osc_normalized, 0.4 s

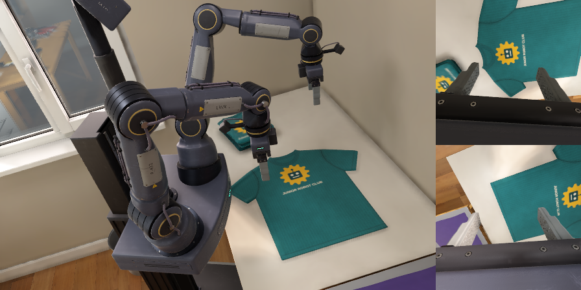R 328 -8 351, 0 0 -100, -18 98 0, 89. L 465 332 364, 0 0 -100, 18 -98 0, 89. Base. Camera 496 -775 1048, -28 75 -60, 96 20 -20

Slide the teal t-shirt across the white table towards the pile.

[0.040, -0.084, -0.200, 0.002, -0.011, 0.084, -0.51, 0.229, -0.252, -0.221, -0.005, 0.003, 0.097, -0.51, 0.000, 0.000, 0.000]
